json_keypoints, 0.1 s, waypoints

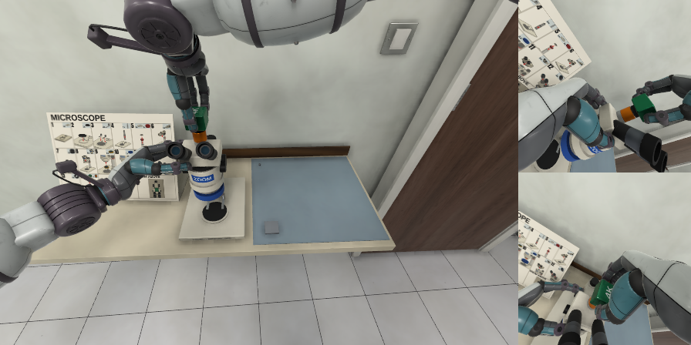R 711 119 1097, 0 2 -100, 100 -8 0, 43, tips 21 25 153, 33 88 155, 9 89 154. L 684 165 998, 16 -99 0, -98 -16 13, 74, tips 18 -20 156, 33 -111 157, 9 -118 154. Base. Head -3 43. Camera 231 -4 1354, 73 -4 -68, -5 -100 0
{"right": {"points": [710.9, 117.3, 1217.2, 679.8, 121.7, 1097.1, 742.8, 116.6, 1097.3], "thumb": [21.3, 24.9, 152.6], "index": [33.3, 88.0, 154.6], "middle": [8.7, 89.1, 154.3]}, "left": {"points": [664.3, 283.7, 998.1, 637.6, 157.7, 1003.9, 729.6, 172.7, 991.6], "thumb": [17.8, -20.2, 156.1], "index": [32.8, -110.9, 157.0], "middle": [8.8, -118.3, 154.3]}, "base": [0.0, 0.0, 0.000], "head": [-0.053, 0.746]}

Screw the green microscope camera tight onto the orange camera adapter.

{"right": {"points": [711.1, 121.0, 1217.0, 693.6, 136.5, 1096.9, 730.5, 105.3, 1097.2], "thumb": [21.4, 37.7, 150.2], "index": [32.6, 80.9, 153.8], "middle": [8.4, 83.0, 152.6]}, "left": {"points": [665.5, 284.0, 997.8, 647.2, 159.0, 1002.3, 724.9, 172.6, 991.8], "thumb": [19.6, -35.7, 154.7], "index": [31.9, -101.4, 157.1], "middle": [8.9, -118.3, 154.3]}, "head": [-0.050, 0.747]}
